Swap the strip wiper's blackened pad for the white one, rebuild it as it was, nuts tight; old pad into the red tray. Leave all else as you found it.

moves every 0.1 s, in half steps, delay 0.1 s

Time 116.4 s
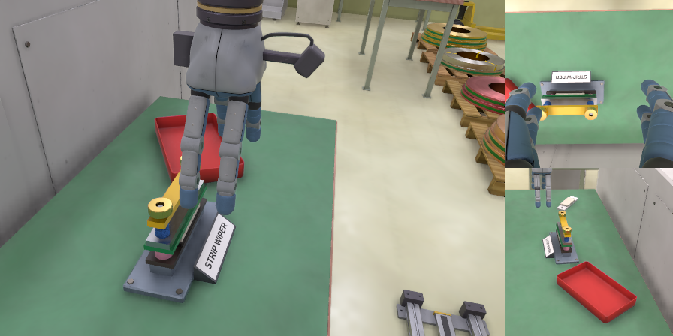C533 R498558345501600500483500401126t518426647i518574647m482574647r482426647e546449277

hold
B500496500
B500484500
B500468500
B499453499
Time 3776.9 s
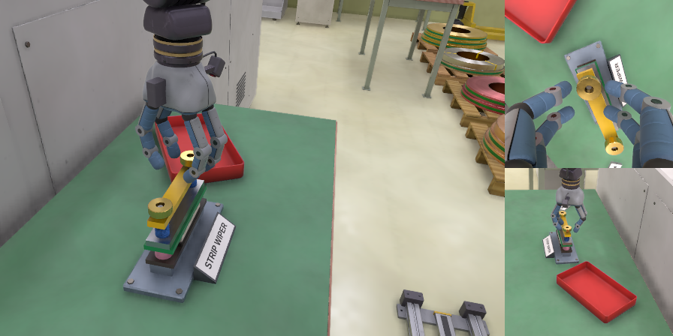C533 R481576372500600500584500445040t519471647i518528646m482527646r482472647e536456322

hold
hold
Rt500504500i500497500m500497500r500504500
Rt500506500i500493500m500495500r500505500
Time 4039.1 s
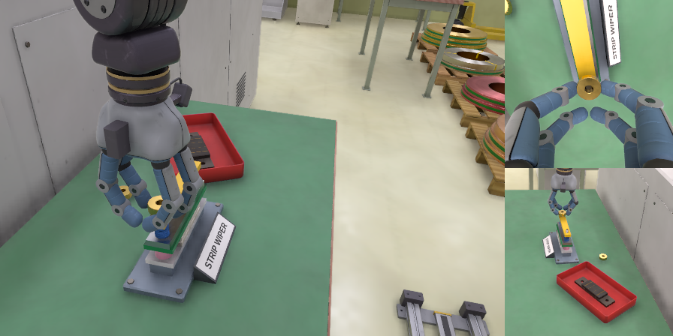C533 R476576343500600500594500467024t518480646i518521646m482509643r482491643e538451308

R506500497500466500500t500499500i500501500
R508500497500446500500m500501500r500499500
R512502501500420500500t500499500m500502500r500498500
R516500502500400500500t500499500i500501500
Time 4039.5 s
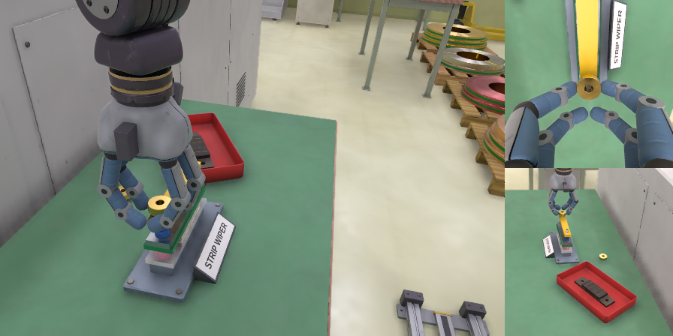C533 R478576343500600500600500495028t518479646i518523646m482509643r482491643e539451307

R517500506500388502500t500497500i500502500m500504500r500496500
R515498508500384502500t500496500i500504500m500509502r500491502
R514500513500384500500m500511503r500489503
R512500513502386500500t500499500m500511503r500490503
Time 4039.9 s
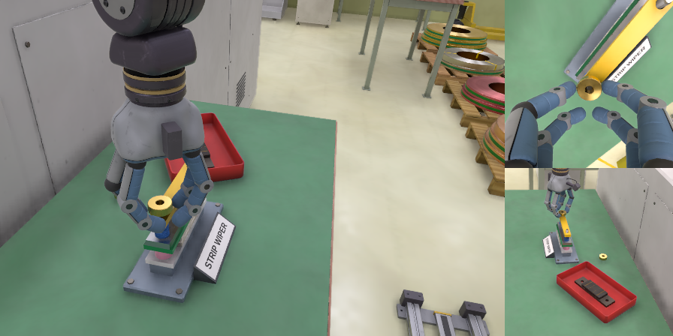C533 R481576344500600500575500567034t518476647i518525647m482515644r482485644e541450307

R506500515502386500500i500501500r500493502
R502500516500384502500i500499500m500504501
R498500516500384500500i500498500m500502500
R496500517500386500500m500502500r500498500
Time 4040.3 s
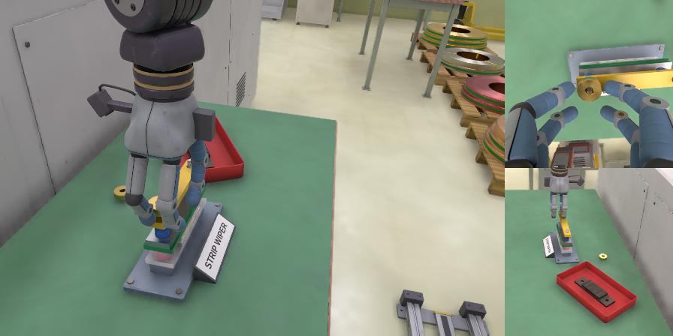C533 R482577347500600500504500600035t518475647i518527647m482523646r482476646e541450309

R491498513502386500500
R491500509500384502500r500499500
R489500505500384500500
R488500503500386500500
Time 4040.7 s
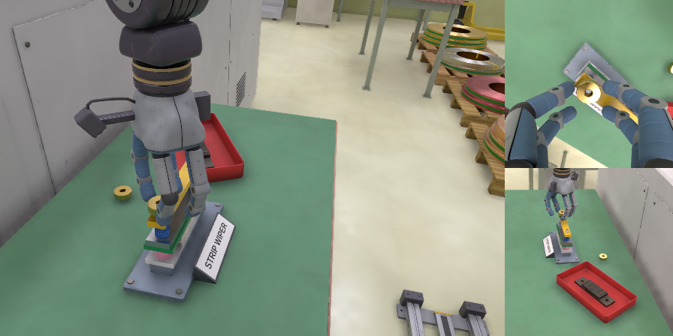C533 R480576349500600500430500572034t518475647i518525646m482525646r482475647e539451310

R488500499502386500500
R490500497500384502500
R491500495500384500500
R493498495500386500500
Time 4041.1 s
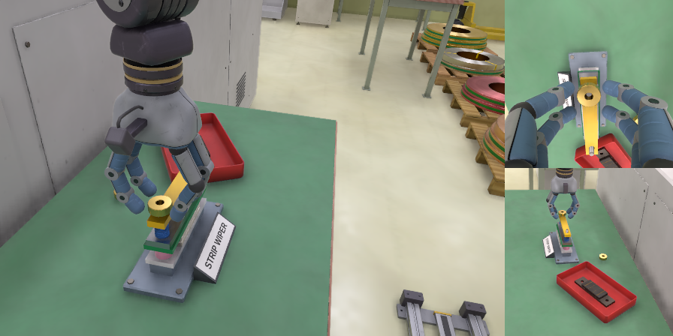C533 R478576349500600500400500499034t518475647i518525646m482525646r482475647e538452310

R495500495502386502500
R497500494500386502500
R499500494500384500500
R502500496502384500500
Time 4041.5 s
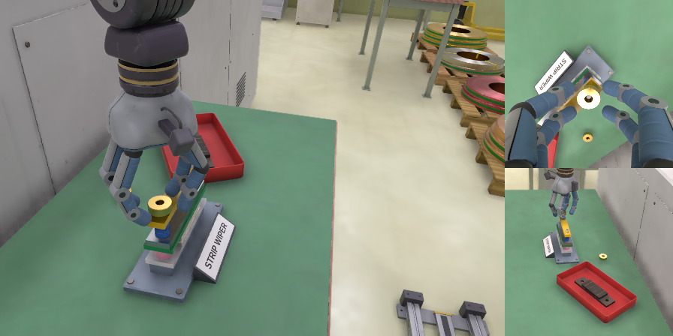C533 R477576348500600500431500428034t518475647i518525646m482525646r482475647e538452310

R504500496502386500500
R504498496500386500500
R502500498500386500500
R502500500500384502500
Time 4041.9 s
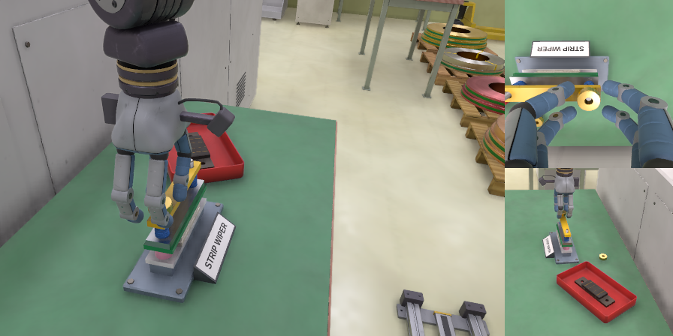C533 R478576347500600500504500400034t518475647i518525646m482525646r482475647e538451309

R502500500500384500500
R502500500500392500500
R500500500502430500500
hold
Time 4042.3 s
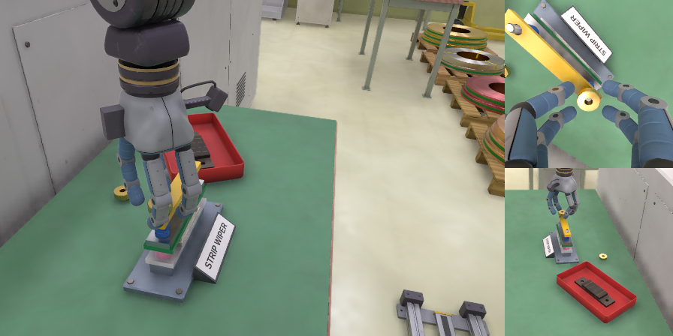C533 R478576347500600500572500431034t518475647i518525646m482525646r482475647e538451309

R500500500500496500500
hold
hold
Rt500502500i500499500m500499500r500502500
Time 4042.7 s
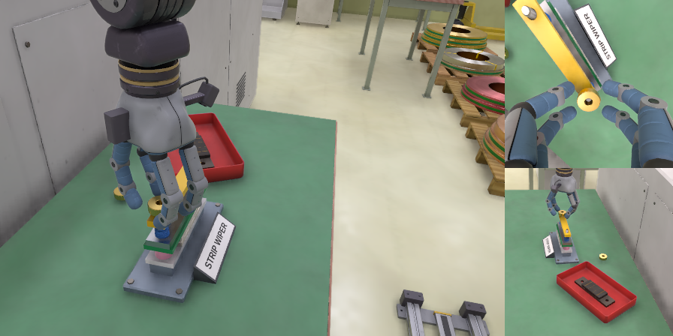C533 R478576347500600500576500435034t518475647i518525646m482525646r482475647e538451309

Rt500505500i500495500m500496500r500505500
hold
Rt500505500i500495500m500496500r500505500
Rt500505500i500495500m500496500r500505500
Rt500505500i500495500m500496500r500505500
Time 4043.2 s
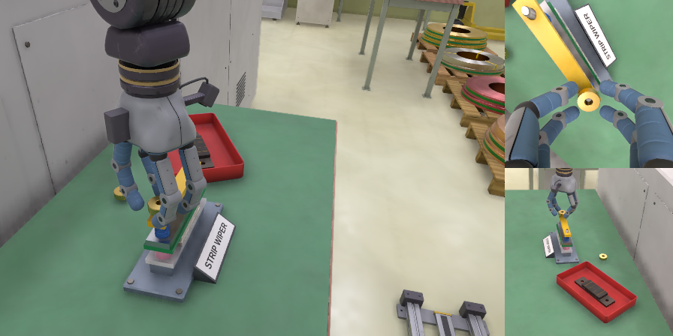C533 R478576347500600500575500434023t518481647i518520646m482521646r482480647e538451309

Rt500505500i500495500m500496500r500505500
Rt500505500i500495500m500496500r500505500
Rt500505500i500495500m500496500r500505500
Rt500505500i500495500m500496500r500505500
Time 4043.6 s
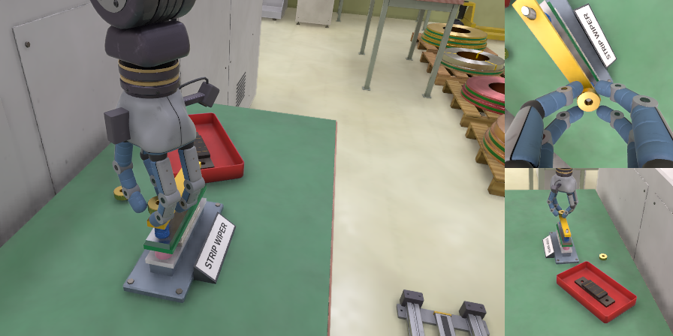C533 R478576347500600500575500434011t518487647i518514647m482517646r482486647e538451309

Rt500505500i500495500m500496500r500505500
Rt500506500i500495500m500496500r500505500
Rt500506500i500500499m500496501r500501500
Rt500506499i500500499m500495500
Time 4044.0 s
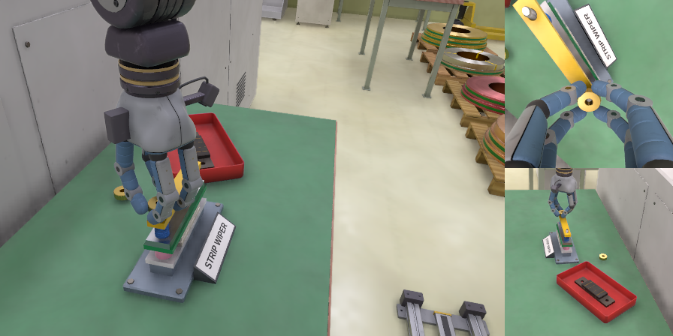C533 R478576348500600500575500434004t519491648i518511647m482512646r482490647e538451309

Rm500495500
Rm500493499r500500499
Rm500496499r500502499
Rt499507497i500494498m500493497r500507497
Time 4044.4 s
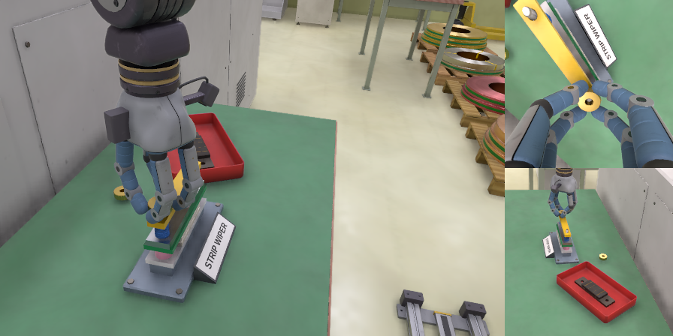C533 R478576348500600500576500434004t519492648i518512647m482510647r482489647e538451309

Rt499510495i500489495m500489494r500512495
Rt499512494i500486494m500486493r500515494
hold
R500498500500508500500
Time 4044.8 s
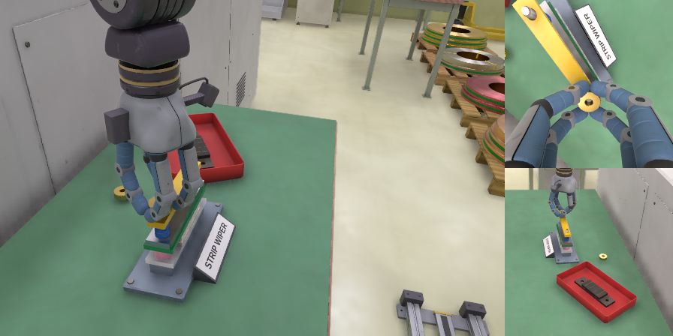C533 R478576347500600500576500434000t519494647i518509646m482508646r482492646e538451309

R500498500500522500500i500489495
R500498500500542500500
R500498500500562500500t499508496i500493497m500492496r500508496
R500500500500584500500
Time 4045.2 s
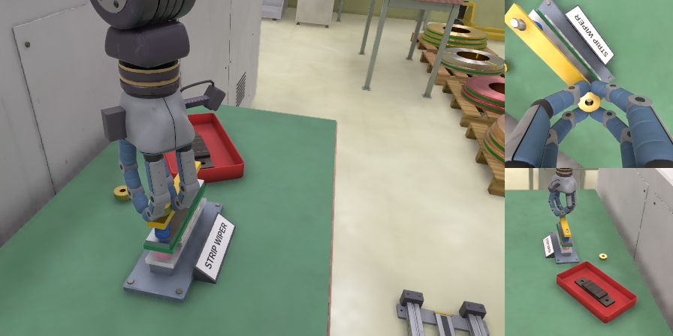C533 R478576348500600500555500417000t519494647i518510646m482508646r482492646e538451309

R500500498500602500500
R500498498498612500500t499508497m500491496
R500498498498614500500t499509496i500491496m500490495r500510496
R500500500498616500500t499510496i500490496m500488495r500512495
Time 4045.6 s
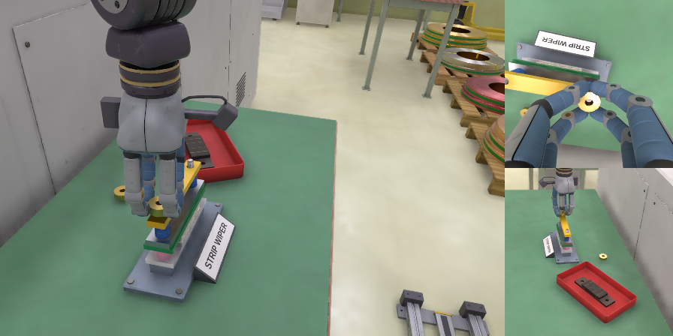C533 R478576348500600500484500401000t519494647i518510646m482508646r482491646e539451309

R500500500500616498500t499511495i500488495m500487494r500513494
R500498500500614498500
R500498498500614500500
R500498498498614500500
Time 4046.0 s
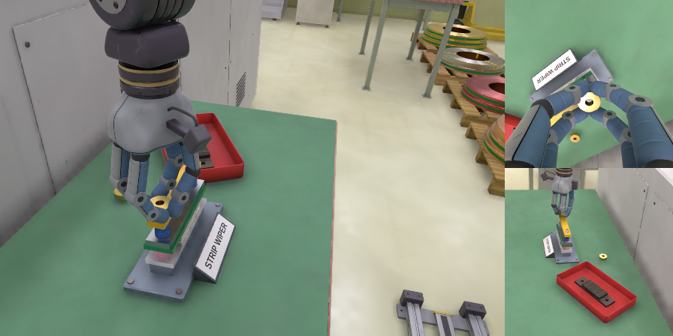C533 R478576348500600500418501443000t519495647i518509646m482508646r482492646e538451309

R500498498498616500500
R500498500498616500500
R500498500500614500500
R498498500500614500500
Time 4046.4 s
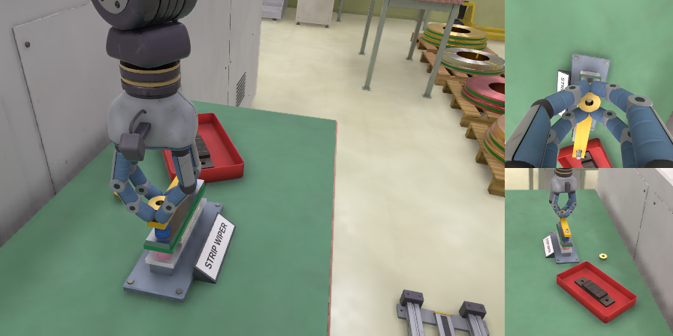C533 R478576348500600500402500520000t519495647i518509646m482508646r482492646e538451309

R498498500500614500500
R498498500500616500500
R498498500500616500500
R498498500498614500500
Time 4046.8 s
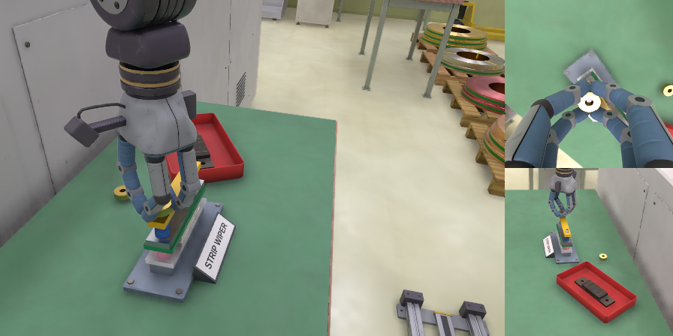C533 R478576347500600500446500584000t519495647i518509646m482508646r482492646e538451309

R500498500498614500500
R500498500500614500500
R500498500500616500500
R500498500500616500500
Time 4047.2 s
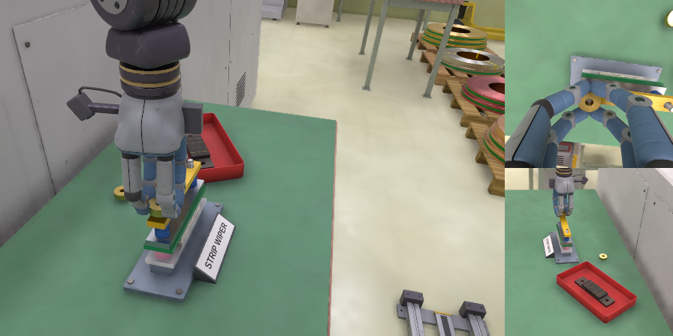C533 R478576347500600500523500597000t519495647i518509646m482508646r482492646e538451309

R500500500500614500500
R500500500500614498500
R500498500498614500500
R500498500498616500500
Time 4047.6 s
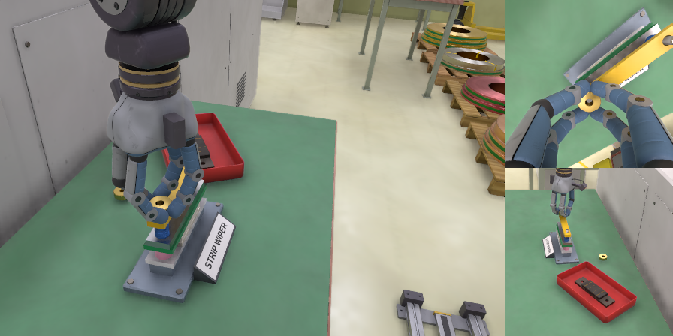C533 R478577347500600500586500551000t519495647i518509646m482508646r482492646e538451309

R500498500500616500500
R500500500500614498500
R500498500500606498500
R500498500500570500500
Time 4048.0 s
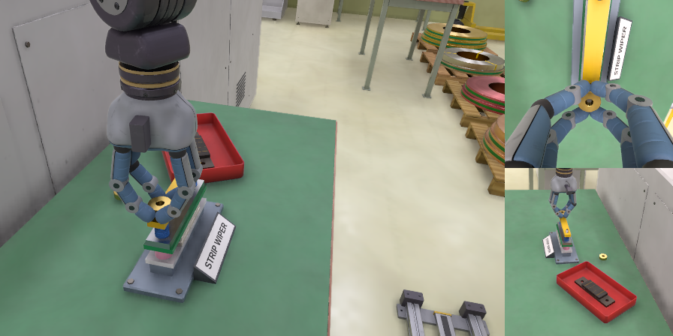C533 R478577347500600500597500475000t520495647i518509646m482508646r482492646e538451309

R500498500500530500500
Rt499507497i500493497m500491497r500508497
hold
hold
Rm500491496
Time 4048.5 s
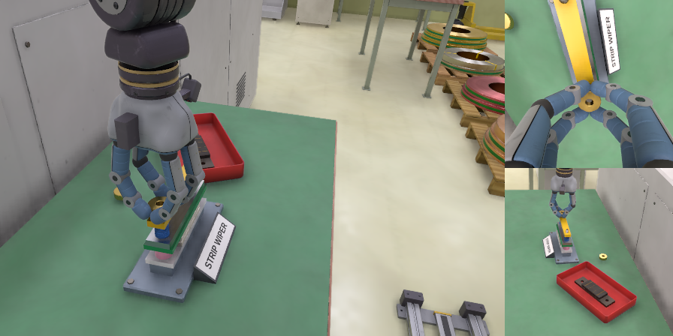C533 R478576348500600500593500463000t520495647i518510646m482508647r482492646e538451309

Rt499506497i500494497m500493496r500507497
R500500500500496500500t499498499i500499499m500499498r500500499
R500500500500492500500t499490499i500506500m500507499r500493500
R502500500500486500500t499488500i500508501m500509501r500491501
R500498500500472500500t499488500i500508501m500510501r500490501
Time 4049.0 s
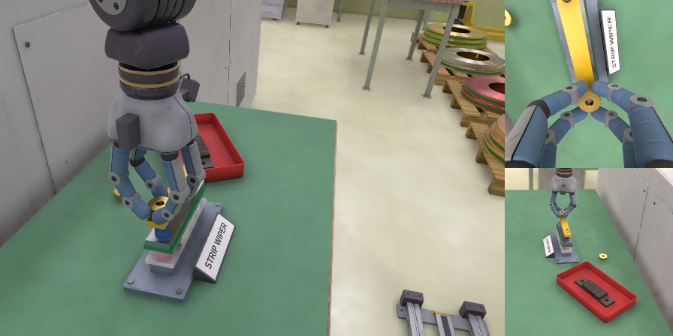C533 R478577347500600500595500468011t519487646i518514646m482513646r482487646e538451309

R500500500500454500500m500508501
R500500500500432500500t500498500i500502500m500503500r500498500
R500500500500408500500
R500500500500392502500t500501500m500499500
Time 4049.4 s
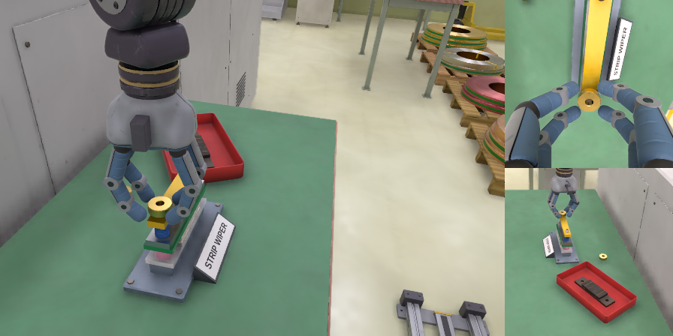C533 R478576347500600500599500513022t518481646i518519646m482520647r482481647e538451309

R500500500500386502500
R502500500500386500500m500499500
R500500500502386500500
R500500500502386500500
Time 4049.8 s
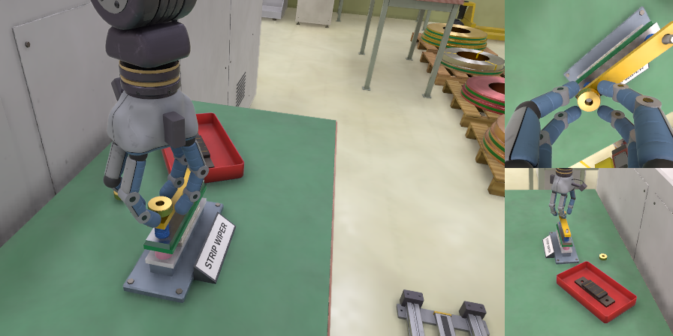C533 R478576347500600500568500573021t518481646i518519646m482519647r482482647e538451309

R500500500500386502500
R500500500500386500500
R500500500500386500500
R500500500500386500500
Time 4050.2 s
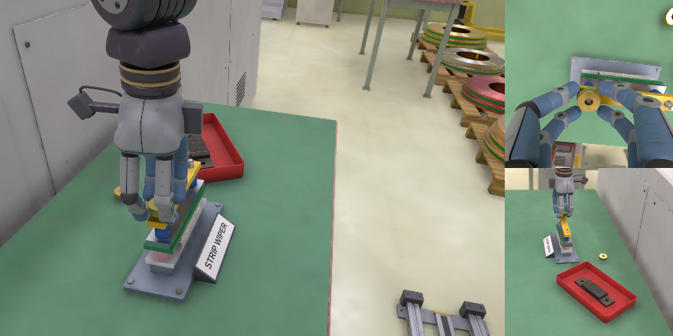C533 R478576347500600500485500599021t518481646i518519646m482519647r482482647e538451309

R500500500500386500500
R500500500500386502500
R500500500500386502500
R500500500500386500500
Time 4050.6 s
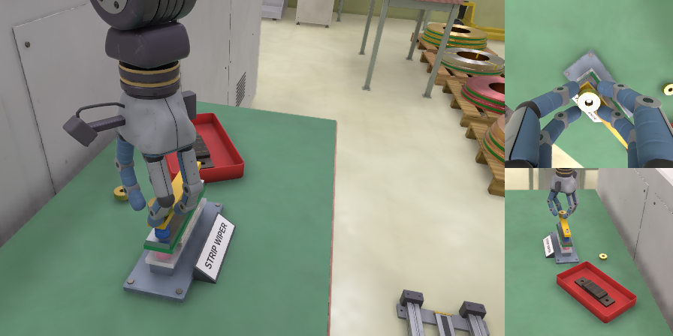C533 R478576347500600500419500558021t518481646i518519646m482519647r482482647e538451309

R500500500502386500500
R500500500502386500500
R500500500500386500500
R500500500500384500500
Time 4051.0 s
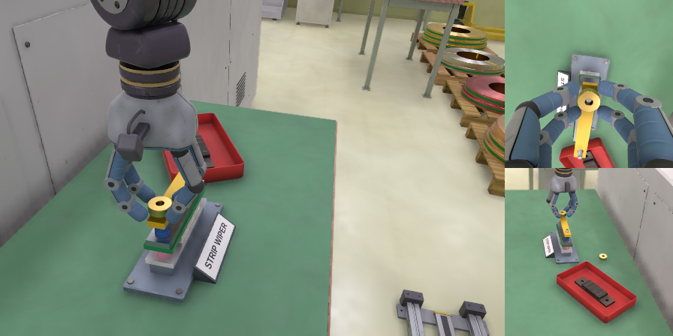C533 R478576347500600500402500482021t518481646i518519646m482519647r482482647e538451309

R500500500500384502500
R500500500500386502500
R500500500502386500500
R500500500502386500500
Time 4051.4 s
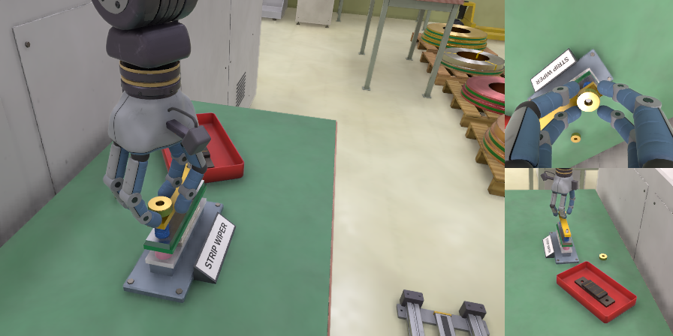C533 R478576347500600500445500417021t518481646i518519646m482519647r482482647e538451309

R500500500500386500500
R500500500500386500500
R500500500500386500500
R500500500502386502500
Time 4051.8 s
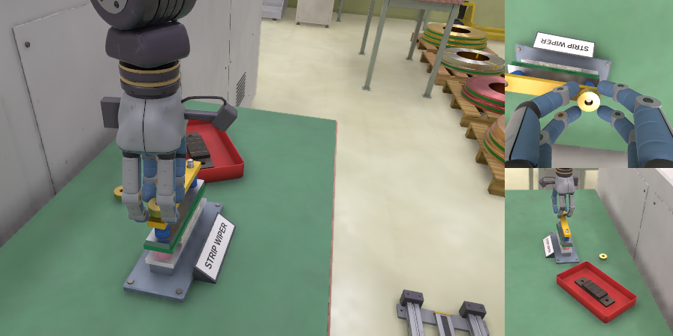C533 R478576347500600500521500402021t518481646i518519646m482519647r482482647e538451309

R500500500500386502500
R500500500500410500500
R500500500500452500500
R500500500
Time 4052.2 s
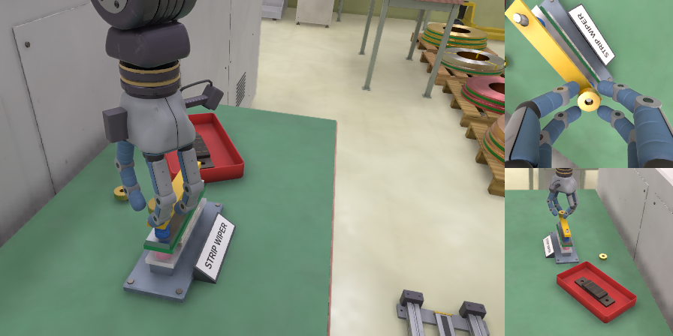C533 R478576347500600500573500432021t518481646i518519646m482519647r482482647e538451309

hold
hold
R500500500500510500500t500503500i500497500m500497500r500504500
R500500500500522500500t500504500i500496500m500495500r500505500
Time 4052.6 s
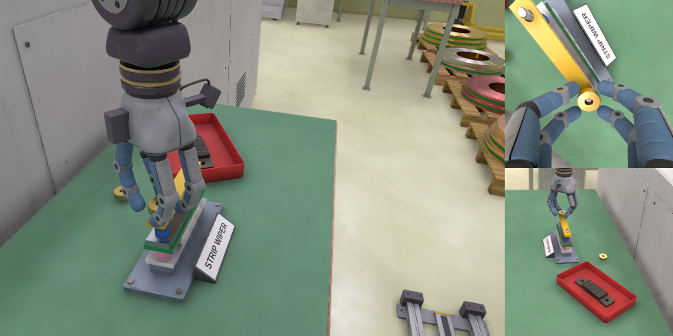C533 R478576347500600500573500432021t518481646i518519646m482518647r482482647e538451309

R500500500500542500500t500504500i500496500m500495500r500505500
R500500500500562500500t500504500i500496500m500495500r500505500
R500500500500584498500t500504500i500496500m500495500r500505500
R500500500500602498500t500504500i500496500m500495500r500505500
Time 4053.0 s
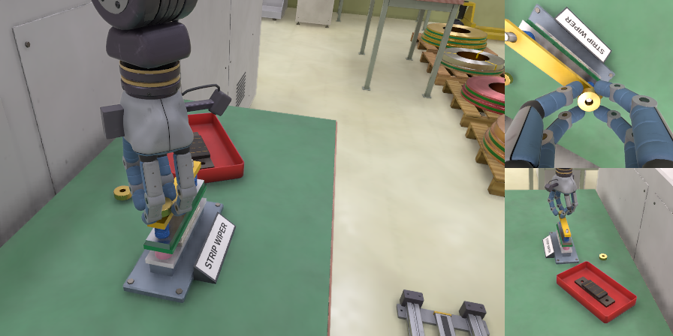C533 R478576347500600500546500411012t518486646i518514646m482513647r482487647e538451309

R500502500500612500500t500504500i500496500m500495500r500505500
R500500500500614500500t500501499i500499499m500498499r500502499
R500500500498614500500t500504498i500494498m500493497r500506497
R500502500498614500500t500505497i500493497m500492496r500508496
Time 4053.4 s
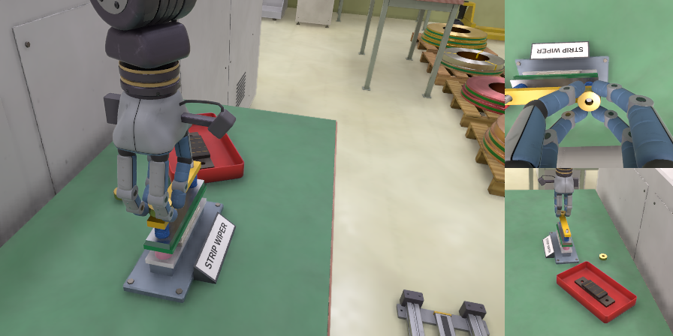C533 R478576348500600500471500404008t519488647i518512646m482510647r482491647e538451309

R500500500498614500500
R500500498500614498500
R500500500500614498500
R500500500500614500500
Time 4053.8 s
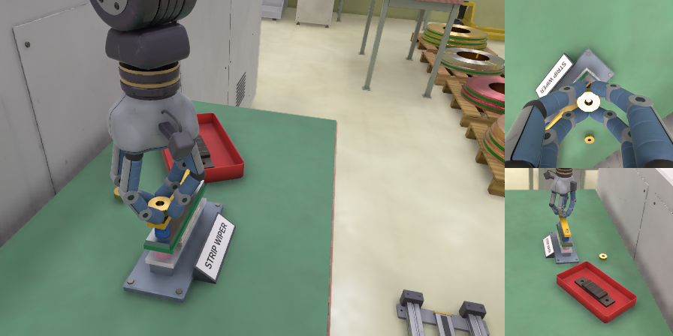C533 R478577348500600500411500454004t519490645i518510646m482508646r482492646e538451309

R500500500498614500500
R500498498498614500500
R500500498500614500500
R500500498500614500500
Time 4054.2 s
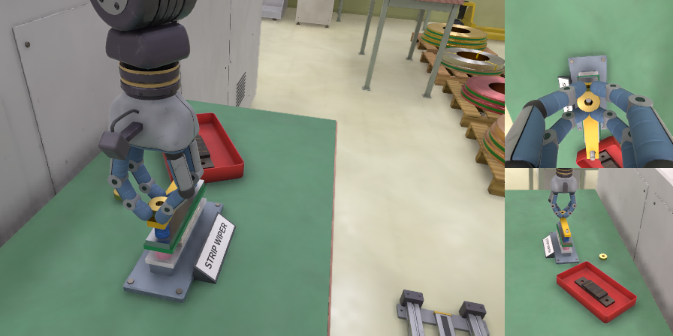C533 R478577348500600500409500540004t519490645i518510646m482508645r482492646e538451309

R500500498500614500500
R500498500498614500500
R500498498498614500500
R498500498498614500500
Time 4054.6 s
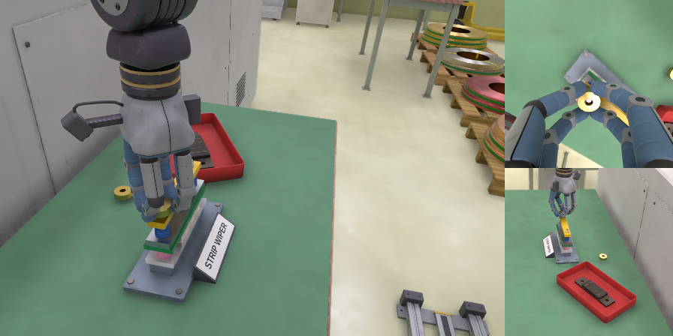C533 R478577348500600500456500590004t519490645i518510646m482508646r482492646e538451309

R498500498500614500500
R498500500500614500500
R498498500500614500500
R498500500500614500500
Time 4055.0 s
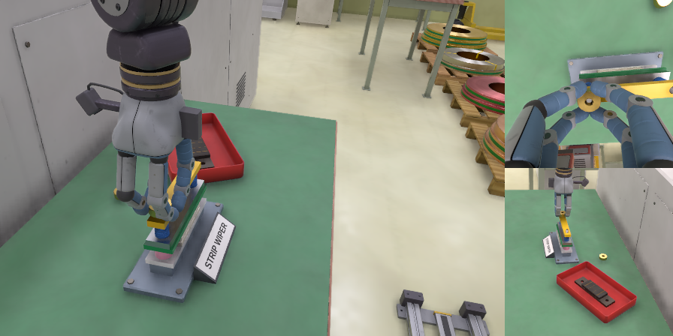C533 R478577347500600500543500590003t519490645i518510646m482508646r482492646e538451309

R498500500500614500500
R498500500498614500500
R498498500498614500500
R500500500500614498500
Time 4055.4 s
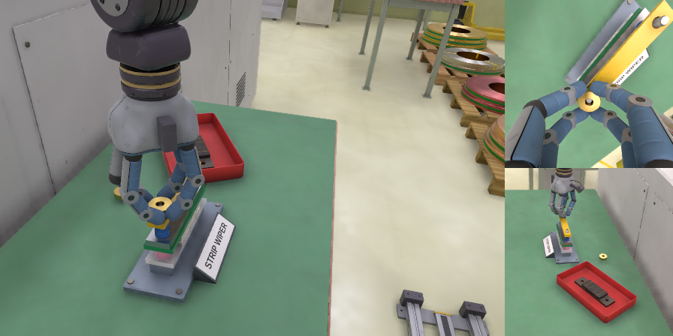C533 R478577347500600500595500532004t519490645i518510646m482508646r482492646e538451309

R500500500500614498500
R500500500500606500500
R500498500500570500500
hold
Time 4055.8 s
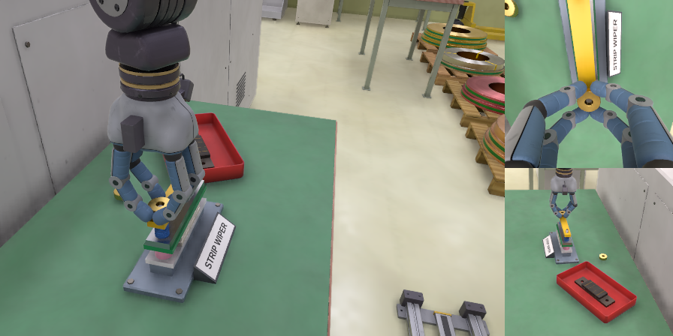C533 R478577347500600500594500465004t519490645i518510646m482508646r482492646e538451309

hold
R500500500500500500500
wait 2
R500498500500498500500t499500500i500498499m500498499r500502499
R500498500500496500500t500495501i500504500m500505500r500495500
R500500500500490500500t500492501i500508501m500509501r500490501
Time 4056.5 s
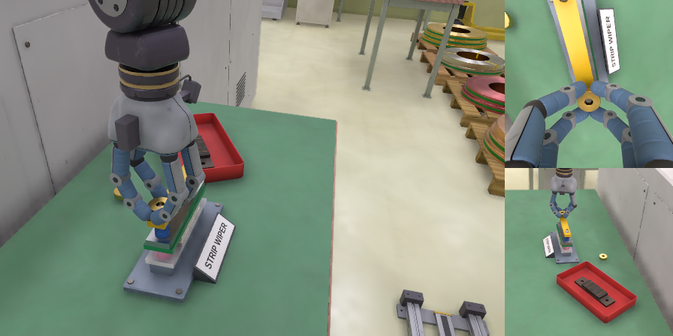C533 R478577347500600500593500464004t519490645i518510646m482508646r482492646e538451309

R500500500500480500500t500492501i500508501m500510501r500490501
R500500500500462500500i500507501m500509501r500492501
R500500500500444500500i500503500m500504500r500497500
R500500500500420502500i500501500m500501500
